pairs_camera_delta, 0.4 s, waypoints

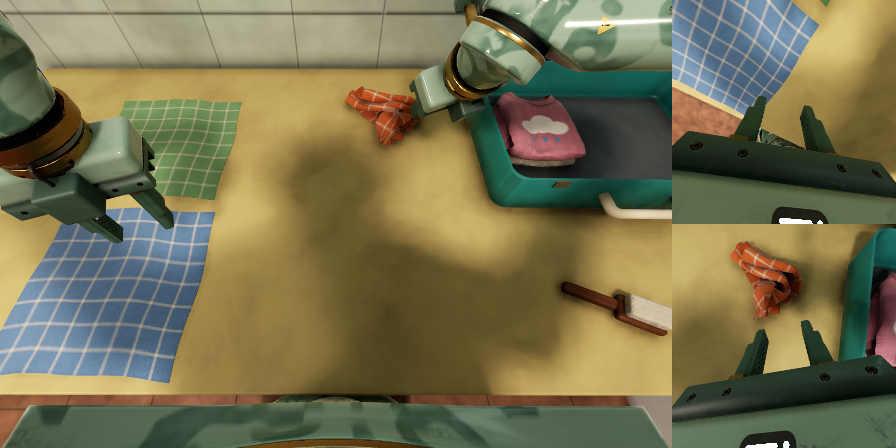R 157 -192 485, -4 -7 100, 94 -33 2, 44. L -224 0 339, 0 50 87, 94 -28 16, 46. Base. Head 0 60. Camera 1238, 0 -50 -87

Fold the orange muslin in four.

R: position x=-64 y=+32 z=+57 rotation rx=+10.2 ry=-1.0 rz=+19.2 grip=-1 | L: position x=+0 y=+0 z=+0
